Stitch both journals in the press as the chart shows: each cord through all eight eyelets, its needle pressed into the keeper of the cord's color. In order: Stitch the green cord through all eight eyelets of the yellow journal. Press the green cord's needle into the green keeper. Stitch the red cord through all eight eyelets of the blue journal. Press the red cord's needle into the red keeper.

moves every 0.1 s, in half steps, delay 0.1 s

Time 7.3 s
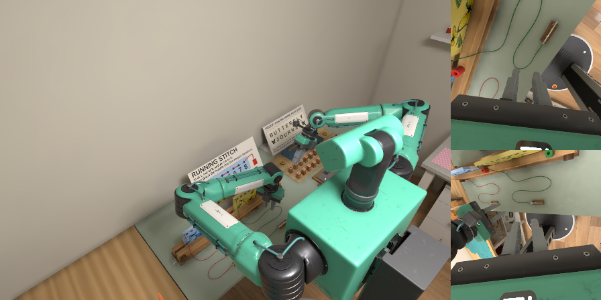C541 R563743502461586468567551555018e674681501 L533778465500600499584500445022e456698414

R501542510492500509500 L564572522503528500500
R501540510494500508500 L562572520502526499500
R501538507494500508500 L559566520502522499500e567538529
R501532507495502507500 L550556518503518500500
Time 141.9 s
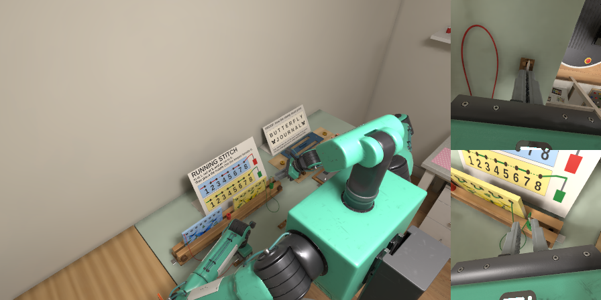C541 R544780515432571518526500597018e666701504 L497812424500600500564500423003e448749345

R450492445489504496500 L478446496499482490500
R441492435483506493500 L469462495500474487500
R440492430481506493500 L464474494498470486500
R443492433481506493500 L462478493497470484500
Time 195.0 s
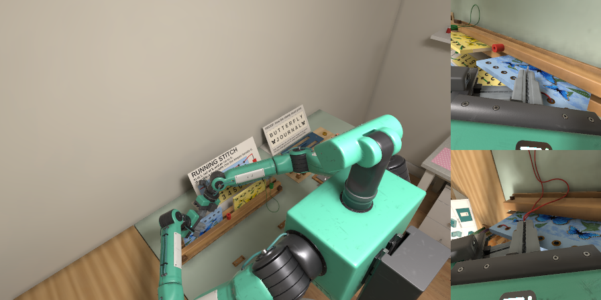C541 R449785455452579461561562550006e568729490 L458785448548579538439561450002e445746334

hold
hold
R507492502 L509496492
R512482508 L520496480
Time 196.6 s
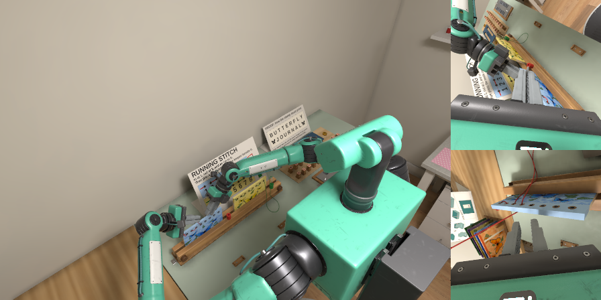C541 R464772456452579462561561550018e580724500 L456741429568555549489574433003e440733314

R524500482 L452398491496484471500e483472504
R524498482 L454396492495484470500e483470504
R525500483 L458392491495484470500e482472507
R527500482 L464390494495482470500e484476509
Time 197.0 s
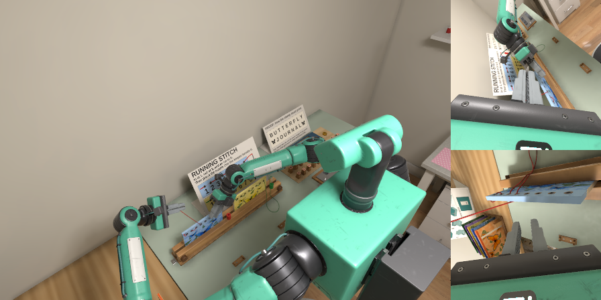C541 R469773452452579462561561550018e583725501 L445719427572541556514571431003e436727313

R527500482 L468390496495482470500e485476510
R527502482 L475386498497482469500e485474510
R523502483 L482384500497482469500e485474510
R514502488 L489384502495482467500e485474510
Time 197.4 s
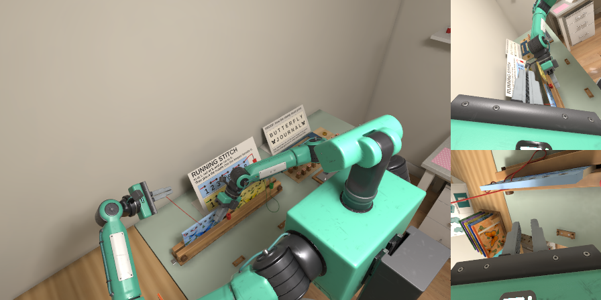C541 R474774448452579462561561550018e587726502 L438694427572526564539562432003e433721314

R508500493 L495384504495482467500e487472509
R505500496 L505382506497482469500e487472509
R503500497 L514384507497482469500e487470509
R503500497 L522386510495482470500e487470509
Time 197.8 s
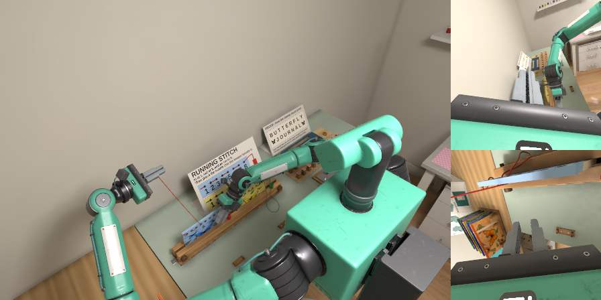C541 R475774447452579462561561550018e588726502 L437669428567512573561546436003e430714315

R503500497 L529390512495484470500e486466512
L533390514496484471500e485460513
R502500499 L536394514496484471500e485456513
R502500499 L539394514496482471500
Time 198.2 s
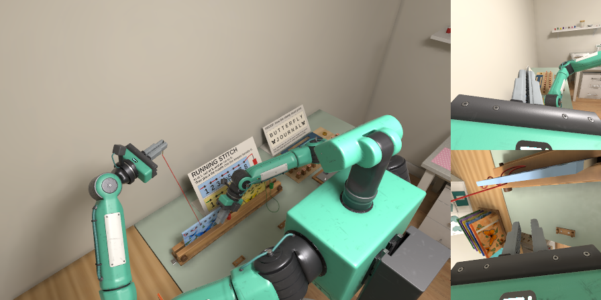C541 R475775447452579461561561550018e588727502 L442645431559501581578528443003e426705317

R502500499 L536394514496482471500
R502500499 L537394513496484471500
R502500499 L533412511498486476500
L523438509498490483500e494460511
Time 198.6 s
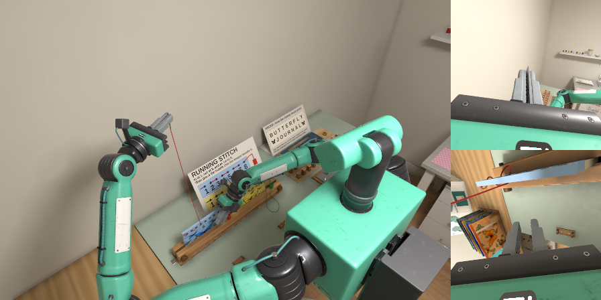C541 R474775446452579461561561550018e587727502 L450622434547493588588508453003e423694320

L514464504499494490500e497476505
Le498492504
hold
hold
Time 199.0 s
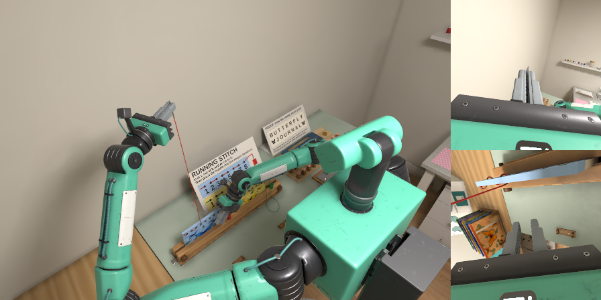C541 R474775446452579461561561550018e587727502 L452616435543490590590502457003e423688321

hold
hold
hold
R503500500 L507498499
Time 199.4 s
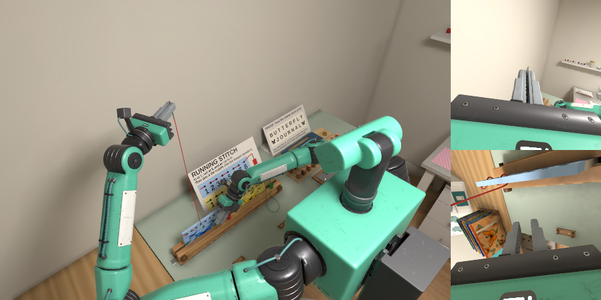C541 R474775446452579461561561550018e587728502 L452616435543490590590502457003e423688321

hold
hold
hold
hold
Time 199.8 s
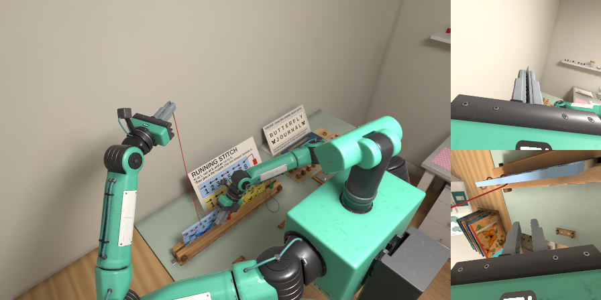C541 R474776447452579461561561550018e587728502 L452616435543490590590502457003e423688321

hold
hold
hold
hold
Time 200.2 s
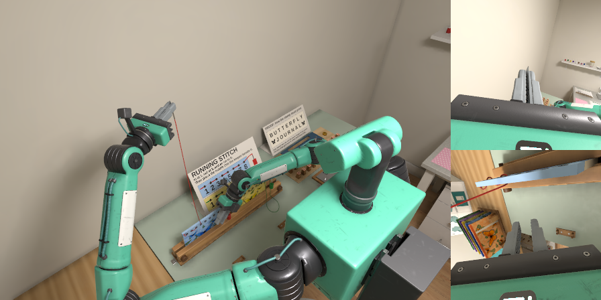C541 R474776447452579461561561550018e587728502 L452616435543490590590502457003e423688321

hold
hold
L507514502496500498500
L510534502489498496500
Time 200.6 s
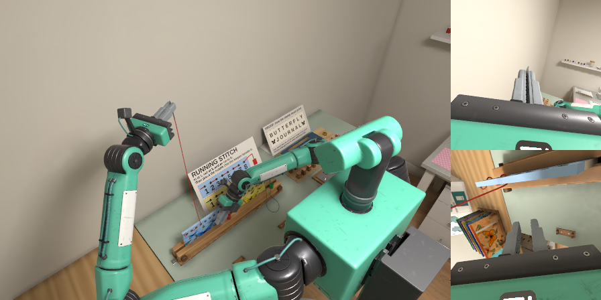C541 R474776447452579461561561550018e587728502 L452617435543491590590502457003e423688321

L511564504482496492500
L512590505474494488500e512502453
L515602505470494486500e514496451
L517606504468494488500
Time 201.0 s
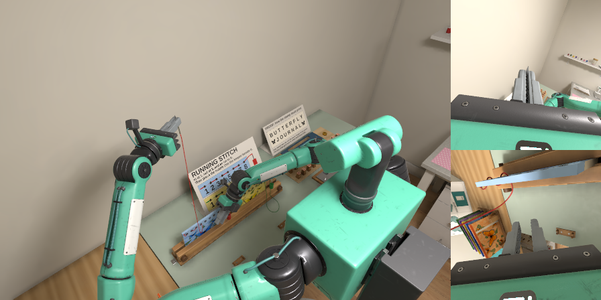C541 R474775447452579461561561550018e587727502 L454633436540502592591489461003e424688314

R504500499 L515610505467494486500
L514608507469494485500
L515608505470494486500
L517610504470494486500
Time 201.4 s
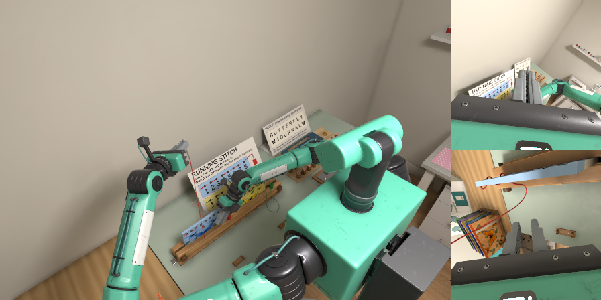C541 R474776446452579461561561550018e587727501 L456657437537519591591470470003e427688305

L515608503467494486500
L513606502467494486500e500504497
L512608505468494488500
L510608505470492486500
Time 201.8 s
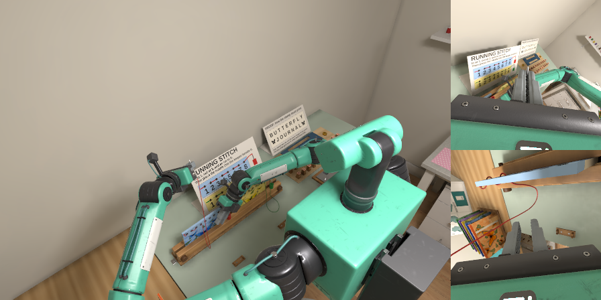C541 R474776446452579461561561550018e587727502 L459682438536537586588455483003e428690303

L508608503469492485500
L508606503469494485500
L507606502468494488500
L505606503468494488500
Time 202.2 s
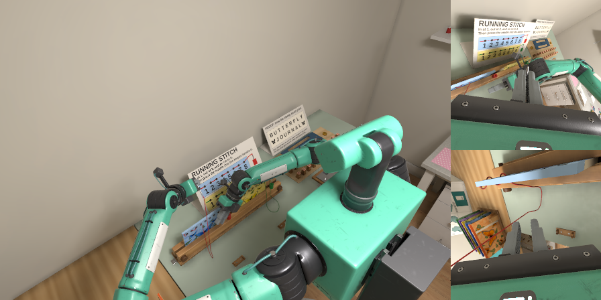C541 R474776446452579462561561550018e587727502 L460706439537552577582443499003e428693305

L504606505470494486500e494522529
L503606503470492486500
L500606503470492486500
L497604503470494486500
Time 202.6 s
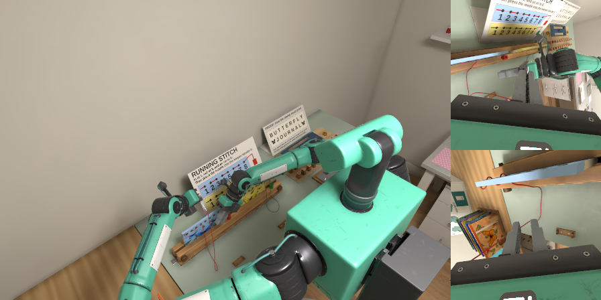C541 R474776446452579461561561550018e587727502 L460730439539565565575437518003e427698311

L497606503467494486500
L497604503468494488500
L498604504470494486500e498532547
L500602506471492488500
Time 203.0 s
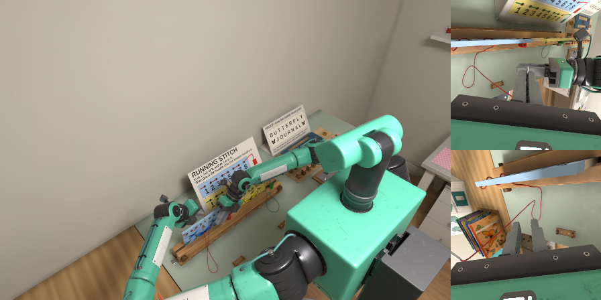C541 R474776446452579461561561550018e587727501 L459754440544574550567436536003e426706319

R502500499 L505596512475494490500
R499504496 L516588518482496492500
R496508493 L524578527489498496500
R495510494 L529566533
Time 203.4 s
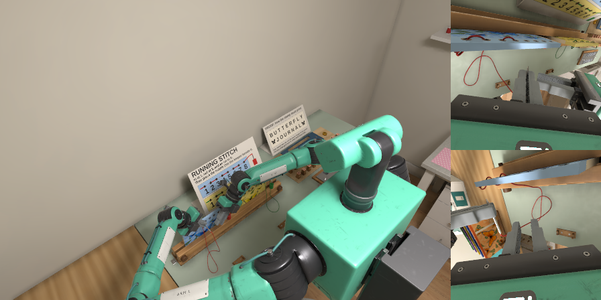C541 R474777446452579461561561550018e587728501 L461775443549578539561438549003e427715329

R496510495 L528550529
R499506496 L520530520
R502502496 L511512509
L506502500
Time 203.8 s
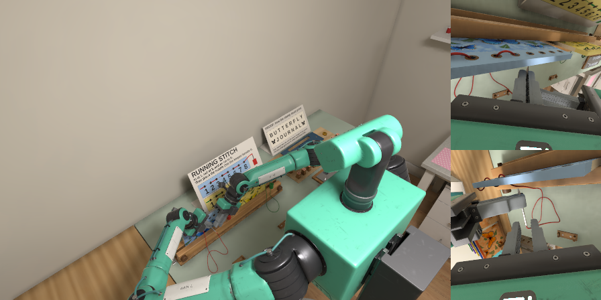C541 R472779445452579461561561550018e585729500 L465785449548579538561438550003e429722337

hold
hold
hold
hold
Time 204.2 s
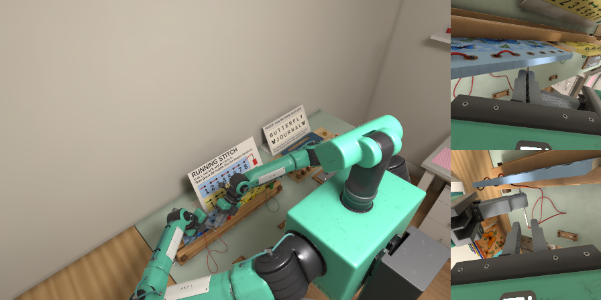C541 R472779445452579462561561550018e585729500 L465785449548579538561438550003e430722337

L500496500
hold
L500498500
hold
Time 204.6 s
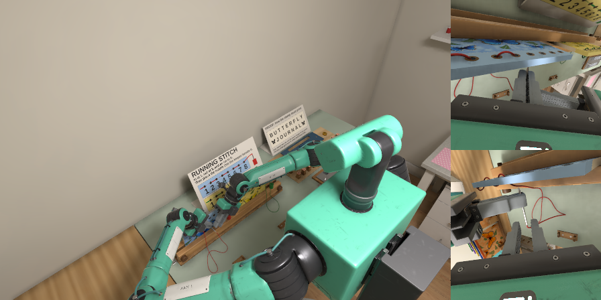C541 R472779445452579461561561550018e585729500 L465785449548579538561438550003e429722337

hold
hold
hold
hold
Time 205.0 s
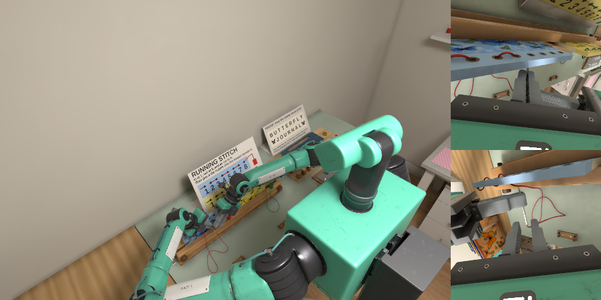C541 R472779445452579461561561550018e585729500 L465785449548579538561438550003e430722337

hold
hold
hold
R498508494500498500500
R491516489501498502500
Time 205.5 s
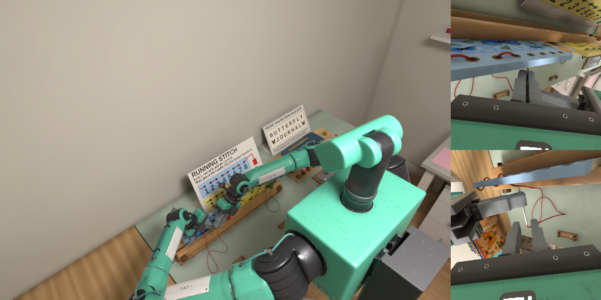C541 R472779445452579461561561550018e585729500 L465785449548579538561438550003e430722337

R487522488503498503500
R487524488504496502500
R492516491
R496506495501500502500
